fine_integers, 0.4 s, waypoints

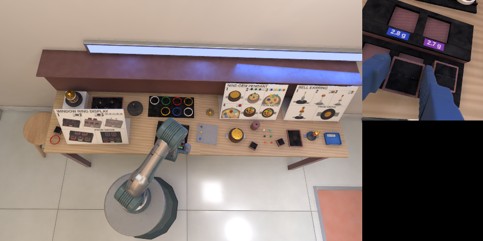R 425 -172 63, 55 -2 -83, -4 -100 0, 48. Base. Camera -17 -205 1630, 36 0 -93, 12 -99 4
42516,-17163,6262,29973,-645,8994,4817,0,0,0

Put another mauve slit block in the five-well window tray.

43293,-17168,5675,29968,-640,8992,4032,0,-2,-1
